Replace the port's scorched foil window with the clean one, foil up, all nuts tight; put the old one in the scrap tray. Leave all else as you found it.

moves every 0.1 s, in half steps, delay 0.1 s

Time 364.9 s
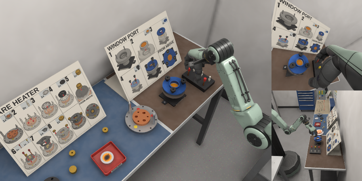C549 R568704456500600500480500598070t519511648i531600650m509600650r487549579e620703378

hold
hold
hold
hold
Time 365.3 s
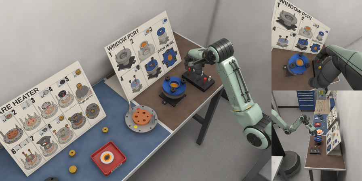C549 R568704456500600500480500598070t519511648i531600650m509600650r487549579e620703378

done
